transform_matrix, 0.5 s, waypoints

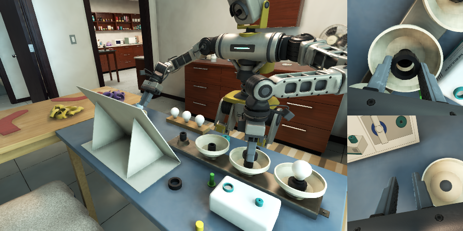R 450 -339 116, 66 -2 -75, -3 -100 0, 24. L 484 239 96, 0 0 -100, 91 40 0, 42. Base. Camera 999 423 450, -65 -65 -40, -69 72 -4
right matrix: 0.752 -0.034 0.658 0.450 -0.028 -0.999 -0.019 -0.339 0.658 -0.005 -0.753 0.116; gripper: 0.024
left matrix: -0.405 0.914 -0.003 0.484 0.914 0.405 0.004 0.239 0.005 -0.001 -1.000 0.096; gripper: 0.042
base: 0.000 0.000 0.000

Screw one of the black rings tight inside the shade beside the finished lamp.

right matrix: 0.697 -0.271 0.664 0.425 -0.198 -0.962 -0.185 -0.471 0.689 -0.003 -0.725 0.096; gripper: 0.027
left matrix: -0.404 0.915 -0.003 0.484 0.915 0.404 0.005 0.240 0.005 -0.001 -1.000 0.096; gripper: 0.036
